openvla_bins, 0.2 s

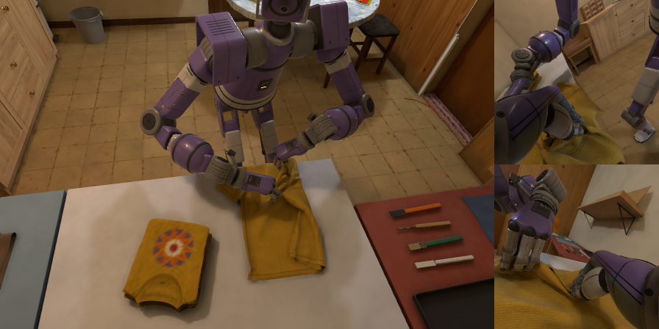R 90 96 1017, 44 48 76, 86 1 -51, 0, tips 13 45 124, 20 50 126, 4 52 126, -13 47 122. L 128 -7 1100, -7 56 83, 97 -14 18, 0, tips 14 -40 125, 22 -50 126, 2 -48 125, -13 -48 122. Base. Camera 1695, 5 -62 -79

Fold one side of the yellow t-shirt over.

127 129 129 128 128 128 0 128 128 128 128 128 128 128 128 128 128 128 128 128 130 128 128 128 128 1 128 128 128 128 128 128 128 128 128 128 128 128 128 128 128
